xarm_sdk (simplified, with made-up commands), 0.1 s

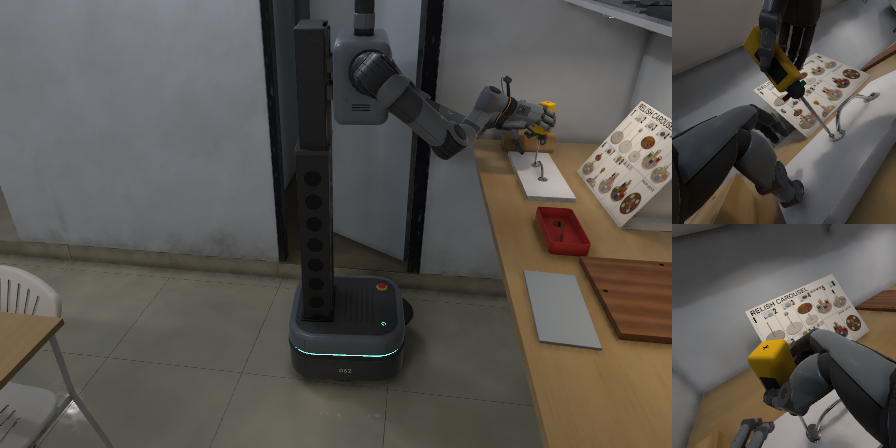R 684 91 185, 69 50 -53, 63 -78 8, 36, tips 24 18 124, 26 71 125, 6 69 124, -14 67 120. L 689 179 59, 53 -37 -77, -63 43 -64, 70, tips 16 -2 121, 27 -89 125, 6 -89 125, -13 -40 66. Base. Camera 49 -1632 702, -5 88 -48, 100 5 -1
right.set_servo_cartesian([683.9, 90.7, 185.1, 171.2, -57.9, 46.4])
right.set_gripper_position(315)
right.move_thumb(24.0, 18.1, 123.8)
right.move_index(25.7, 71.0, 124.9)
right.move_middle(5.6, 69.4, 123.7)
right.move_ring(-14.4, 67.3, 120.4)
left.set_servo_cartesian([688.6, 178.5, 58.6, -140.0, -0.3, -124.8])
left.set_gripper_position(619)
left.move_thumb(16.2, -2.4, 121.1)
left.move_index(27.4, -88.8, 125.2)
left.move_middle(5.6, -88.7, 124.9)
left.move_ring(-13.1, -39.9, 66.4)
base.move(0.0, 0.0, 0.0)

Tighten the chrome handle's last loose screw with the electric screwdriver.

right.set_servo_cartesian([685.9, 89.9, 173.1, 171.8, -57.3, 45.8])
right.set_gripper_position(182)
right.move_thumb(24.1, 47.3, 116.0)
right.move_index(23.7, 53.3, 119.9)
right.move_middle(5.6, 61.4, 121.2)
right.move_ring(-14.7, 63.5, 119.7)
left.set_servo_cartesian([688.5, 180.3, 52.8, -140.1, -0.4, -124.7])
left.set_gripper_position(707)
left.move_thumb(14.9, 6.9, 119.7)
left.move_index(27.0, -89.1, 125.2)
left.move_middle(5.6, -88.8, 124.9)
left.move_ring(-13.3, -39.9, 65.6)
